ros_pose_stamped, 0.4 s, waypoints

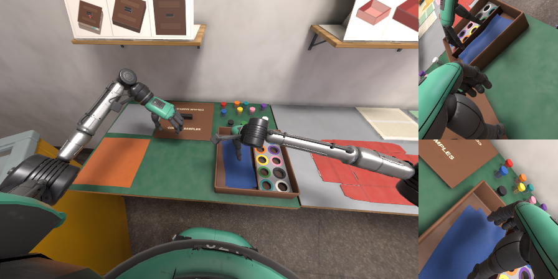R 462 -46 94, -1 -8 -100, 97 23 -3, 90, tips 15 -4 125, 21 100 126, 4 102 126, -13 100 121, -28 99 105. L 483 236 137, 0 0 -100, 9 100 0, 60, tips 15 -10 124, 21 -84 125, 4 -84 125, -13 -85 122, -28 -87 110. Base. Head 8 46. Camera 120 11 560, 62 10 -78, 14 -99 -1
right_pose: {position: {x: 0.4624, y: -0.0459, z: 0.0938}, orientation: {x: 0.619, y: 0.784, z: -0.034, w: 0.019}}
right_gripper: {position: 0.0899}
right_thumb: {thumb_x: 0.0147, thumb_y: -0.0041, thumb_z: 0.1251}
right_index: {index_x: 0.0207, index_y: 0.1001, index_z: 0.1259}
right_middle: {middle_x: 0.0042, middle_y: 0.1017, middle_z: 0.1256}
right_ring: {ring_x: -0.0125, ring_y: 0.1001, ring_z: 0.1214}
right_little: {little_x: -0.0279, little_y: 0.0994, little_z: 0.1050}
left_pose: {position: {x: 0.4827, y: 0.2359, z: 0.1371}, orientation: {x: -0.047, y: -0.999, z: 0.000, w: 0.000}}
left_gripper: {position: 0.0596}
left_thumb: {thumb_x: 0.0150, thumb_y: -0.0095, thumb_z: 0.1241}
left_index: {index_x: 0.0211, index_y: -0.0840, index_z: 0.1253}
left_middle: {middle_x: 0.0037, middle_y: -0.0843, middle_z: 0.1251}
left_ring: {ring_x: -0.0127, ring_y: -0.0848, ring_z: 0.1218}
left_little: {little_x: -0.0277, little_y: -0.0865, little_z: 0.1095}
base: {forward: 0.0000, left: 0.0000, turn_left: 0.000}
head: {pan: 0.140, tilt: 0.803}

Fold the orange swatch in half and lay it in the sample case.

right_pose: {position: {x: 0.4220, y: -0.0124, z: 0.1247}, orientation: {x: 0.522, y: 0.853, z: -0.014, w: 0.009}}
right_gripper: {position: 0.0862}
right_thumb: {thumb_x: 0.0147, thumb_y: -0.0041, thumb_z: 0.1241}
right_index: {index_x: 0.0206, index_y: 0.0967, index_z: 0.1250}
right_middle: {middle_x: 0.0043, middle_y: 0.0958, middle_z: 0.1254}
right_ring: {ring_x: -0.0125, ring_y: 0.0959, ring_z: 0.1214}
right_little: {little_x: -0.0279, little_y: 0.0974, little_z: 0.1060}
left_pose: {position: {x: 0.4825, y: 0.2353, z: 0.1368}, orientation: {x: -0.047, y: -0.999, z: -0.001, w: 0.000}}
left_gripper: {position: 0.0601}
left_thumb: {thumb_x: 0.0150, thumb_y: -0.0097, thumb_z: 0.1241}
left_index: {index_x: 0.0210, index_y: -0.0842, index_z: 0.1253}
left_middle: {middle_x: 0.0037, middle_y: -0.0845, middle_z: 0.1251}
left_ring: {ring_x: -0.0127, ring_y: -0.0850, ring_z: 0.1218}
base: {forward: 0.0000, left: -0.0004, turn_left: 0.000}
head: {pan: 0.141, tilt: 0.803}
